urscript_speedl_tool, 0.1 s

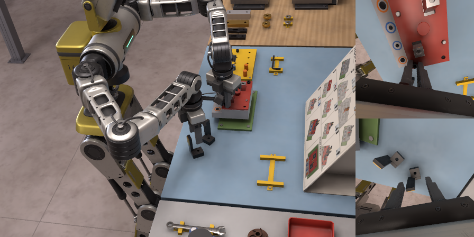R -68 1047 1138, 0 100 0, 31 0 -95, 50. L 38 1047 1284, 0 100 1, 77 0 -64, 12. Base. Camera 2017, -8 65 76, 99 12 0

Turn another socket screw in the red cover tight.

speedl(in_tool([0.000, 0.000, 0.000, 0.00, 0.00, 0.00]), a=5) # right
rq_move(139) # right
speedl(in_tool([0.000, 0.000, 0.000, -0.02, -0.04, 2.23]), a=5) # left
rq_move(254) # left
set_base([0.000, 0.000, 0.00])
